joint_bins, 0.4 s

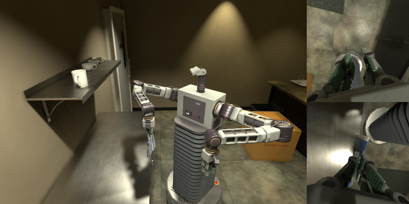R joints 111 41 -103 109 -72 85 29, 498 -100 175, -4 4 -100, -59 80 6, 4. L joints 126 79 -122 121 -82 89 -66, 458 360 140, 0 -1 -100, 96 -27 0, 29. Torso joints 364. Camera 1216 727 944, -62 -67 -41, -73 68 -3

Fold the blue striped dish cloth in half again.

110 103 130 113 136 111 110 12 128 127 128 128 128 128 129 67 127
